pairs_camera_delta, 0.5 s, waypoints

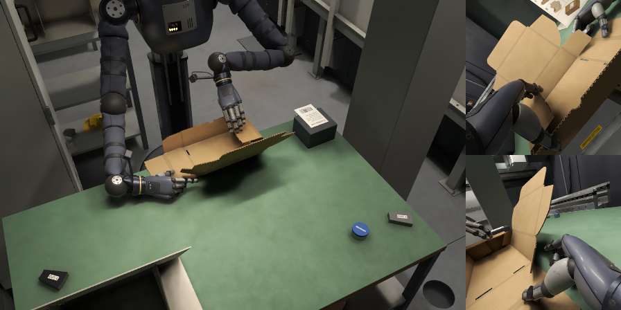R -169 77 1504, 60 -12 79, 80 18 -58, 64, tips 23 -7 124, 15 100 125, 6 43 74, -9 40 66, -21 39 59. L -9 -118 1618, 21 80 56, -17 -53 83, 96, tips 15 12 123, 22 -106 124, 3 -107 125, -12 -107 122, -28 -104 102. Base. Camera 1150, 0 -70 -71

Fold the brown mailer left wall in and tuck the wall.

R: position x=+3 y=+3 z=+3 rotation rx=-0.4 ry=+0.7 rz=+0.0 grip=-15 thumb thumb_x=-16 thumb_y=+10 thumb_z=+1 index index_x=+0 index_y=+1 index_z=+0 middle middle_x=+0 middle_y=+0 middle_z=+0 little little_x=+0 little_y=+0 little_z=+0 | L: position x=+8 y=-2 z=+2 rotation rx=+0.2 ry=+0.0 rz=+0.1 thumb thumb_x=+0 thumb_y=+0 thumb_z=+0 index index_x=-1 index_y=+0 index_z=+0 middle middle_x=+1 middle_y=+2 middle_z=+0 ring ring_x=+0 ring_y=+0 ring_z=+0 little little_x=+0 little_y=+0 little_z=+0 | base forward=+0 left=+0 turn_left=+0.0
